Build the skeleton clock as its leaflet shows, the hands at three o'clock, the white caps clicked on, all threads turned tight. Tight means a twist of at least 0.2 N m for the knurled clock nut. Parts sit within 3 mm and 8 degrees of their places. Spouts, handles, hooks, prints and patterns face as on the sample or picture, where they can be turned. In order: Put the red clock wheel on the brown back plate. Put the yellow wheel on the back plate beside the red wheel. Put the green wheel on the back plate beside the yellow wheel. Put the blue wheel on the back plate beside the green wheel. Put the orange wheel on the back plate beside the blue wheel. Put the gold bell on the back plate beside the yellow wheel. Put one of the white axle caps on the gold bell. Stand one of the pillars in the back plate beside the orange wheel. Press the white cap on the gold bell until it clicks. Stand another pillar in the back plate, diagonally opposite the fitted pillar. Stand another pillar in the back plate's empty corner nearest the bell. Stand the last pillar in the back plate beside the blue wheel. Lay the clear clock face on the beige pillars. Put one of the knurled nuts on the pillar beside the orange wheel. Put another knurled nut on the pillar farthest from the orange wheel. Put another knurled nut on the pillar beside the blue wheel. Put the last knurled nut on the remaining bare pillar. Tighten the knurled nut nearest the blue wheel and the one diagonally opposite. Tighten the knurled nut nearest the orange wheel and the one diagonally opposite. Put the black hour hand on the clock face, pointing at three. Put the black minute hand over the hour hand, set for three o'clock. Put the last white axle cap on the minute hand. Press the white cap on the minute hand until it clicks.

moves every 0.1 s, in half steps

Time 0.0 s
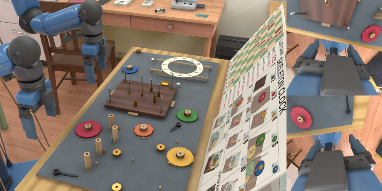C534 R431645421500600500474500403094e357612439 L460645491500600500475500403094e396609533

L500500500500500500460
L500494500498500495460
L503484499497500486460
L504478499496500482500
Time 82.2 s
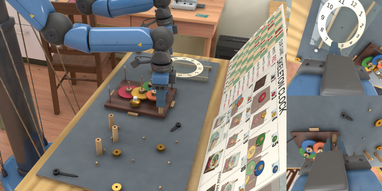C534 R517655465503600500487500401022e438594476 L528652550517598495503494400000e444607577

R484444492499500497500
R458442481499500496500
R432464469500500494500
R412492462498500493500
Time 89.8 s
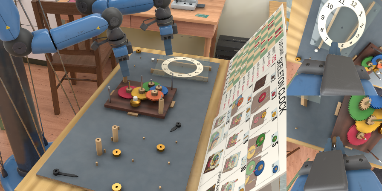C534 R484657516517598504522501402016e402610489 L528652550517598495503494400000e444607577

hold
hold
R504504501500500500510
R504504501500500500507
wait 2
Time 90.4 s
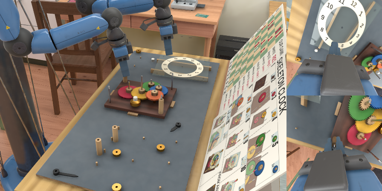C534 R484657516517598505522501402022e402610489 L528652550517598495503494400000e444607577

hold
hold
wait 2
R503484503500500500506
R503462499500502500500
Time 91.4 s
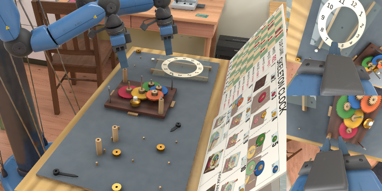C534 R483643507518598502513500401029e401610487 L528652550517598495503494400000e444607577

R490496399498518499500
R491506397498518499500
R491508397498518499500
R491508397498518499500
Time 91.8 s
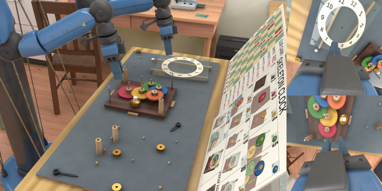C534 R480642484519598500499500400029e396611483 L528652550517598495503494400000e444607577

R491510397498518499500
R491510397496518499500
R489510394497518497500
R489510394499518497500
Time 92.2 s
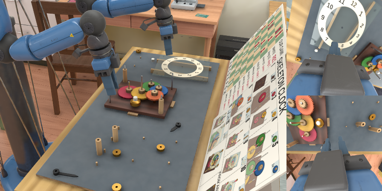C534 R477643461521598496486499401029e393611480 L528652550517598495503494400000e444607577

R491508397499518497500
R492508397499518497500
R491510397498520499500
R491510397496520499500
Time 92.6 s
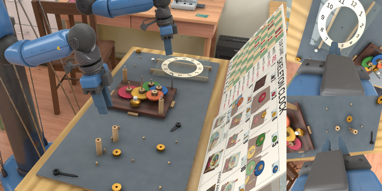C534 R473644437521597494472500404029e395611477 L528652550517598495503494400000e444607577

R492518404497518497500
R494528417499518497500
R498532448499518497500
R502532477499516497500
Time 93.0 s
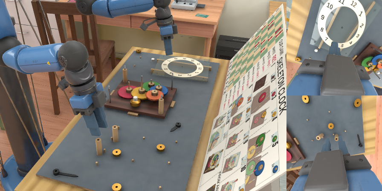C534 R471649420523597490459500409029e397611473 L528652550517598495503494400000e444607577

R502524494499512497500
R502514501
R504508501
hold
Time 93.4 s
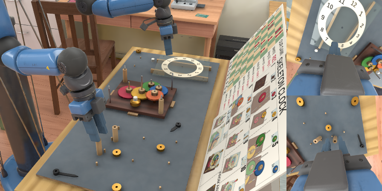C534 R471652419523597488454500411029e396611473 L528652550517598495503494400000e444607577

hold
R503522503
R503542503
R503544503
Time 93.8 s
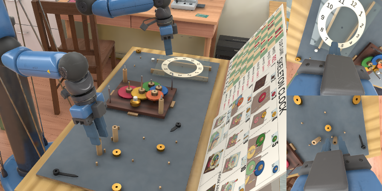C534 R471657419523597488454500411029e396611474 L528652550517598495503494400000e444607577

R502534501
R502520501
hold
hold
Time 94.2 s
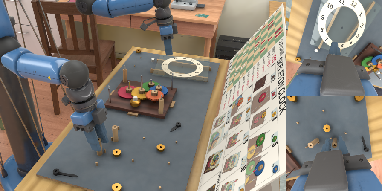C534 R471661419523597488454500411029e395611474 L528652550517598495503494400000e444607577

hold
R504502501499500502472
hold
hold
hold
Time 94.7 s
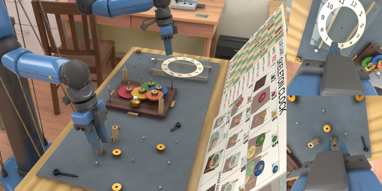C534 R471661419523597488454500411029e395611474 L528652550517598495503494400000e444607577

hold
hold
hold
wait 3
R503484503
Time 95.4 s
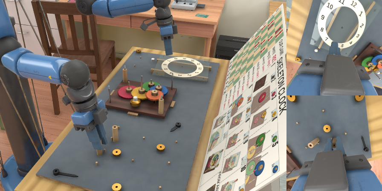C534 R471661419523597488454500411016e395611474 L528652550517598495503494400000e444607577

R504464508500496500500
R504452531500492500500
R503448556500490500500
R504456578499488502500
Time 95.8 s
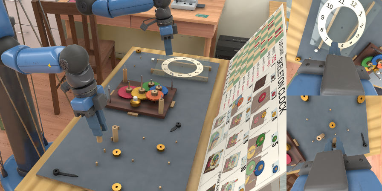C534 R471651425524597489458500409016e394611476 L528652550517598495503494400000e444607577

R505466593501486503500
R507472598502486501500
R507474598502486501500
R505474598500486500500
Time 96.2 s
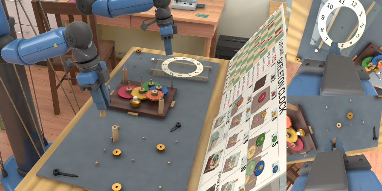C534 R472643446524597491468499405016e390612480 L528652550517598495503494400000e444607577

R505474598502488501500
R507474598502488501500
R507476598502486501500
R505480591502486501500
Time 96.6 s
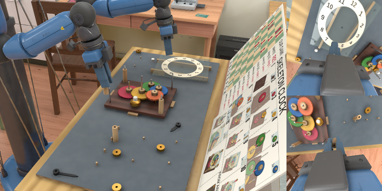C534 R473637467525597494478499403016e388612482 L528652550517598495503494400000e444607577

R506486579500488500500
R506504553500490500500
R505518527502490501500
R503520510
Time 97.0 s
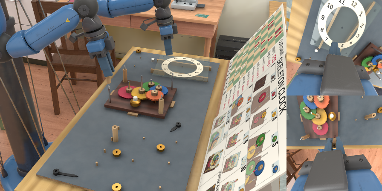C534 R473636479525597496486499401016e388612482 L528652550517598495503494400000e444607577

R504514501
R504510499
R504506501
hold
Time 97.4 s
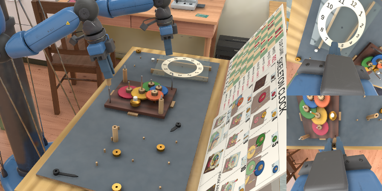C534 R473638479525597497487500401016e387612482 L528652550517598495503494400000e444607577

hold
R502508501499500497500
R500516500500500494500
R499520502501500492500
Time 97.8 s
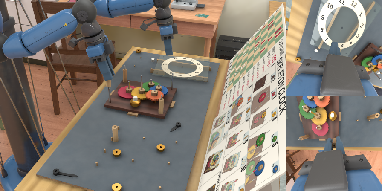C534 R473640479528596497487500401016e385612482 L528652550517598495503494400000e444607577

R499520502500500494500
R501516503
R504514501
R506512502500500506500
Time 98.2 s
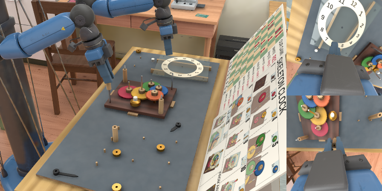C534 R473642479530595496487501401016e382612482 L528652550517598495503494400000e444607577

R506510500500500513500
R506506500
hold
hold
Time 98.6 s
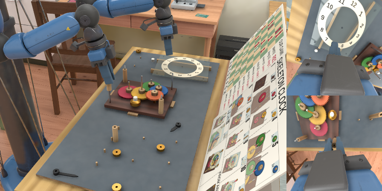C534 R473643479525597496487500401016e385612482 L528652550517598495503494400000e444607577

hold
R503522503
R503544503
R502556501
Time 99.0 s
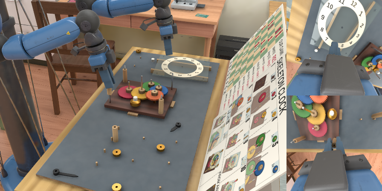C534 R473649479525597496487500401016e384612482 L528652550517598495503494400000e444607577

R502560501
R504546501
R504528501
R502514501
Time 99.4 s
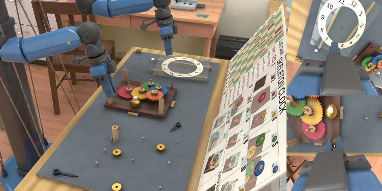C534 R473657479525597496487500401016e382612482 L528652550517598495503494400000e444607577

hold
hold
R503504503499500502510
R503504503499500502507
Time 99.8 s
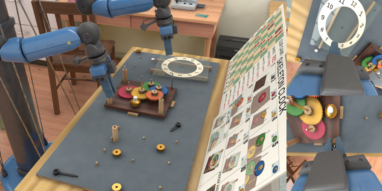C534 R473657479525597496487500401016e382612482 L528652550517598495503494400000e444607577

hold
hold
hold
hold
R502484501500500500506
